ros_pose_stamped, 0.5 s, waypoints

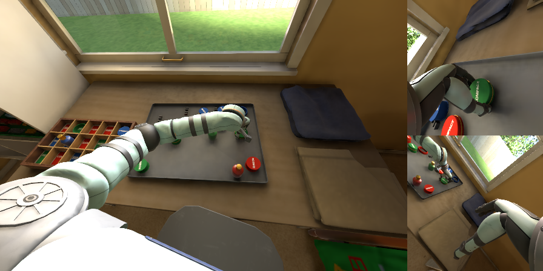R 298 -365 341, -1 0 -100, 92 39 -1, 81, tips 13 -10 103, 18 89 104, 3 90 105. L 548 4 19, 0 0 -100, -93 38 0, 37, tips 13 -4 104, 12 -71 105, 5 -37 62. Camera 158 24 549, 51 22 -83, 32 -95 -6
right_pose: {position: {x: 0.2980, y: -0.3645, z: 0.3415}, orientation: {x: -0.554, y: -0.832, z: 0.002, w: 0.003}}
right_gripper: {position: 0.0806}
right_thumb: {thumb_x: 0.0126, thumb_y: -0.0104, thumb_z: 0.1033}
right_index: {index_x: 0.0178, index_y: 0.0890, index_z: 0.1043}
right_middle: {middle_x: 0.0034, middle_y: 0.0896, middle_z: 0.1053}
left_pose: {position: {x: 0.5481, y: 0.0044, z: 0.0189}, orientation: {x: -0.557, y: 0.830, z: 0.001, w: 0.002}}
left_gripper: {position: 0.0368}
left_thumb: {thumb_x: 0.0125, thumb_y: -0.0045, thumb_z: 0.1044}
left_index: {index_x: 0.0125, index_y: -0.0713, index_z: 0.1052}
left_middle: {middle_x: 0.0051, middle_y: -0.0365, middle_z: 0.0617}

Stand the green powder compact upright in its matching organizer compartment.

right_pose: {position: {x: 0.2980, y: -0.3644, z: 0.3415}, orientation: {x: -0.554, y: -0.832, z: 0.003, w: 0.003}}
left_pose: {position: {x: 0.5485, y: 0.0053, z: 0.0307}, orientation: {x: -0.557, y: 0.830, z: 0.001, w: 0.002}}
left_gripper: {position: 0.0210}
left_thumb: {thumb_x: 0.0136, thumb_y: -0.0179, thumb_z: 0.1044}
left_index: {index_x: 0.0135, index_y: -0.0579, index_z: 0.1043}
left_middle: {middle_x: 0.0051, middle_y: -0.0366, middle_z: 0.0560}
